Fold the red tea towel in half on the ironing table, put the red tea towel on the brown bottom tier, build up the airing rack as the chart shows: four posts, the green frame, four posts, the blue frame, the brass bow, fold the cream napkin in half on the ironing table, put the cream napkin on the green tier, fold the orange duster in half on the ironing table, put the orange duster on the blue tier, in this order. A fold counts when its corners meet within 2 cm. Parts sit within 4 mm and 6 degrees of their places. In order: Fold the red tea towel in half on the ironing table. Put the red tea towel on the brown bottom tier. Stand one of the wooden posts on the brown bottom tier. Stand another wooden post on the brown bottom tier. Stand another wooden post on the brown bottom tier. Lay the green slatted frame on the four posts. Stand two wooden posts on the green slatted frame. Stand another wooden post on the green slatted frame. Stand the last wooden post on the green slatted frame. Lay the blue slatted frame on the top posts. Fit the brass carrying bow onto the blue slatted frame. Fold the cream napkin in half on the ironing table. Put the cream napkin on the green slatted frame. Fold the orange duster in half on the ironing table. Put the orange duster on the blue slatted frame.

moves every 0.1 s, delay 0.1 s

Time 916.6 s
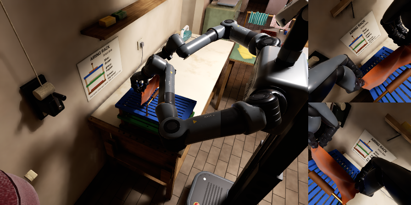C543 R503666489503600499407503537000t516536622i524548624m506546624r487548621e606616523 L483666451503600498582496443000t517463623i524451624m506453625r487453621e514629348

R499515501 L498514501499500499500
R497514502499500498500e496503498 L497514502499500498500
R496514503499500498500e496502498 L496514503499500498500
R495513503499500498500 L495514502499500498500
R494513503499500498500 L494513503499500498500
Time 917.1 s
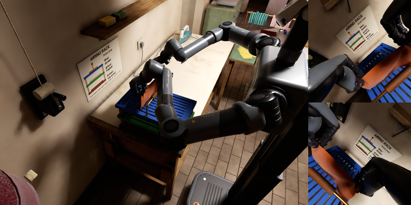C543 R502673490506600497407507537000t516536622i524548624m506547624r487548621e605618522 L481673452506600496582493443000t517463623i524451624m506453625r487453621e515631350

R492512504498500498500 L492512504499500497500
R491511505498500497500 L491511504499500497500
R491510505 L491510505499500498500
R490510505499500498500 L490510505499500498500
R491511505499500497500 L490510505499500498500
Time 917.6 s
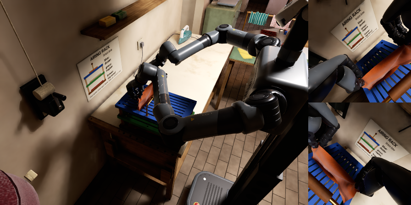C543 R497680493512599494408513537000t516536622i524548624m506547624r487548621e599621519 L477680455512599494581487443000t517463623i524451624m506453625r487453621e515633356

R491510504499500497500 L490510504499500498500e499498511
R490510505499500498500 L491511504499500497500
R490510505499500498500 L490510505499500497500
R490510505499500498500 L490510505499500498500
R490510506498500498500 L490509505498500498500
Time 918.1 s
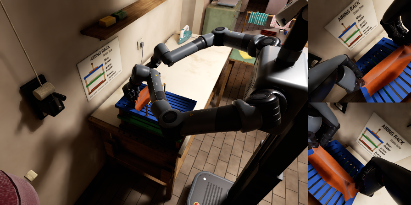C543 R492685496516598492409518536000t516536622i524548624m506547624r487548621e595623516 L472685458516598491580482443000t517463623i524451624m506452625r487453621e515633361

R490510505498500497500 L490510506498499498500
R490510505499500497500 L489509506499499498500
R490510506499500497500 L490510505499500497500
R490509505499500497500 L490510504499500497500
R489509505499500497500 L490509505498500497500
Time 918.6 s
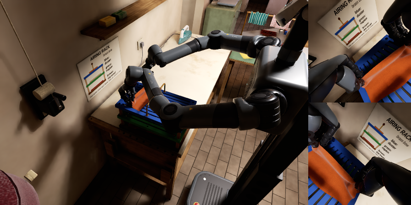C543 R487691499522597488410525536000t516536622i524548624m506547624r487548621e588625511 L466691461522597489579475444000t517463623i524451624m506452625r487453621e516633370

R489509505499500497500 L489508505498500497500
R490509506498500498500 L489509506499500497500
R490508506498500498500 L490508506499500498500
R491506505499500498500 L492506504499500498500
R494504503500500498500 L494504503499500499500
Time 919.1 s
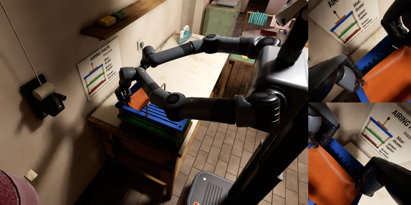C543 R481696502527595485411531535000t516536622i524548624m506547624r487548621e580627503 L461696464528595486578469445000t517463623i524451624m506452625r487453621e520632383

R496503501500500499500 L496503502
L497500501500500500500
hold
hold
hold
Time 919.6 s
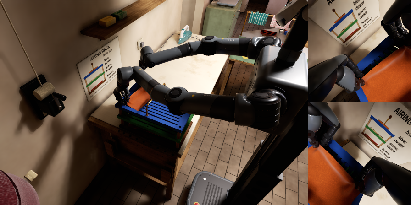C543 R480697502528595485412532535000t516536622i524548624m506547624r487548621e577628499 L459697465529595485577468445000t517463623i524451624m506452625r487453621e522631390

hold
hold
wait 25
R499499501t504524490i499485493m500493496r500501500 L500500500499500500500t504475489i499516492m500508495r500499500
R498499502t503513495i500497498m500504499r499509501 L499501500t502487495i500504497m500497498r499491502
R497500502t501492500i502518502m500524503r498523502 L498500501t501509500i502483501m500479501r498477502
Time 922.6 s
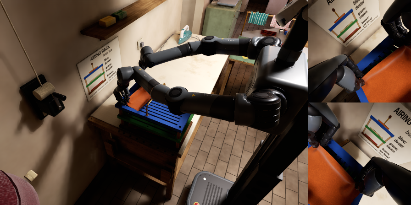C543 R479697503528595485412532535000t516536622i524548624m506547624r487548621e577628499 L459697465529595484577468445000t517463623i524451624m506452625r487452621e523631391

R497500502t501478501i502526501m500534502r497530500 L496499501t500523501i502474501m500472501r497467502
R496499502t501473502i503527500m500527501r498524500 L495499502t500528502i503472500m500472500r498477499
R496498502t500482501i502516499m500513498r499512499 L497500503t500519501m500485499r499489498
R496498502i501510499m500504498r500504499 L500500502t500507500m500493499r500497498e506492515
R497497502t500499500i500504500m500501499r500501499 L499497501i500498500e503488512
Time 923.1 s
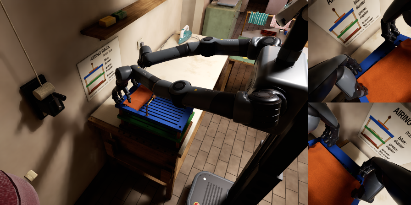C543 R477697504529595484412532535048t517513623i526577625m506579625r485579622e574627496 L457697466529594484577467445050t517487624i526421625m506421625r485421621e526628398

R498496500 L497494500m500499500e503490510
R498495500t500501500 L496493500e502494504
R498491501 L498491501e498494497
R499489500 L497488501500500501500e492492488
R501485500501500502500 L499485501501500502500e481488473
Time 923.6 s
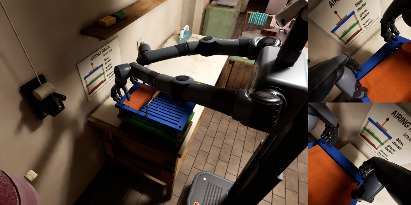C543 R476693505528595485412532535050t517513623i527580625m506580624r484580621e573626494 L456694466528595484577468445051t517487624i527420625m506420625r484420621e527624401

R503482499502500503500e511490519 L501482498502500503500
R507479500503500504500 L504479494503500504500
R510477498503500506500 L508478492503500505500
R515478498503500507500 L511477490503500507500
R517477497503500507500 L514477490504500508500
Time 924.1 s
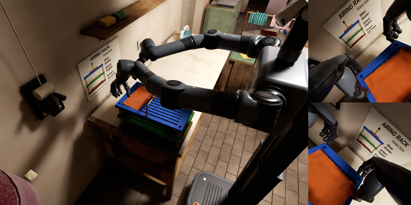C543 R479683504521597490410523536050t517513623i527580625m506580624r484580621e580622505 L457683464520597488580477444051t517487624i527420625m506420625r484420621e516615382

R519479496503500507500 L516479489504500507500
R519482495504500508500 L517482488504501507500
R517485495503500507500 L515486489504501506500
R515489495502500505500 L512489491503500504500
R510493497 L508493494502500502500e500493488
